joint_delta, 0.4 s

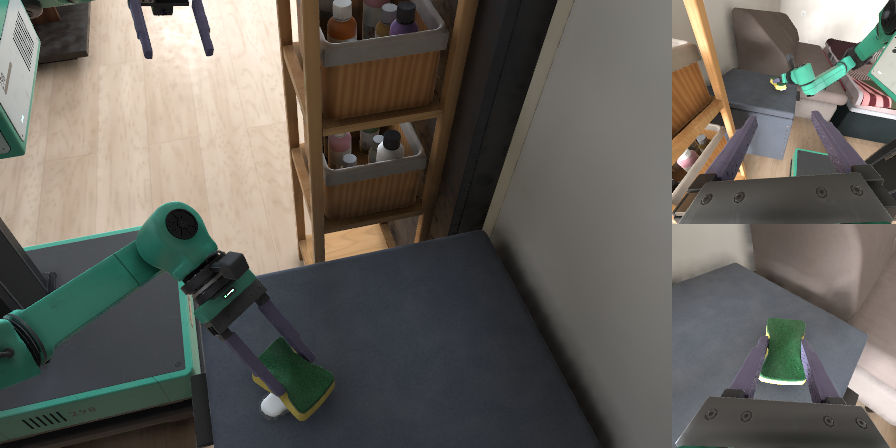R joints -19 54 -29 122 -24 -88 -72, 389 -387 572, 49 -68 -55, -81 -59 0, 45. L joints -18 43 12 123 -68 77 -57, 320 87 749, 8 -94 -34, -96 -16 21, 80. Torso joints 486. Camera 370 -694 1243, 16 61 -78, 97 -25 0

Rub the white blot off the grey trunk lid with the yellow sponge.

R443522522504493512542499 L500500500500500500500500
